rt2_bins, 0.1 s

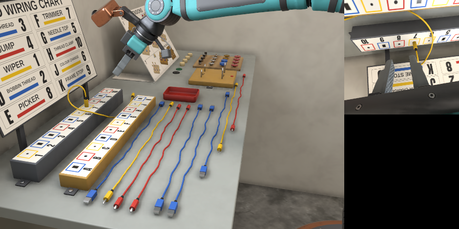R 809 -46 160, 59 13 -79, -22 98 -1, 28. Base. Camera 359 843 455, 28 -87 -41, -95 -31 0

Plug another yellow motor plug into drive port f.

0 128 115 129 123 141 149 190 128 128 128
